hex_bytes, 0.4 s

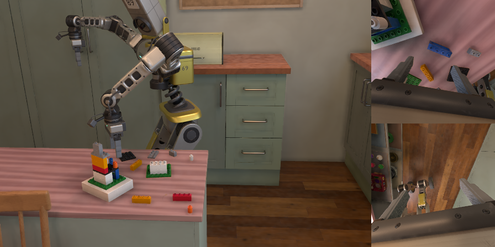R -578 421 2053, 0 100 0, -31 0 95, 110. L -288 634 1385, 0 100 0, -39 0 92, 82. Base. Camera 725, -1 36 93, 100 3 0

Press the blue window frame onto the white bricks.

8008008008008008000008EE8948F38047F19CE401800800800
